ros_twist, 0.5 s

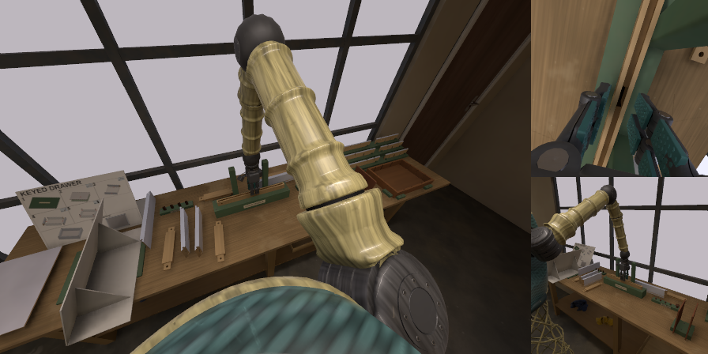R 691 -426 935, 0 0 -100, 95 -31 1, 34. Base. Head -39 43. Camera 117 -53 1671, 57 -45 -69, -62 -78 0

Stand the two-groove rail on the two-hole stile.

twist: {linear: {x: -0.059, y: 0.057, z: 0.249}, angular: {x: 0.00, y: 0.00, z: 0.00}}
gripper: {position: 0.034}
cmd_vel: {linear: {x: 0.000, y: 0.000}, angular: {z: 0.000}}
head: {pan: 0.00, tilt: 0.00}
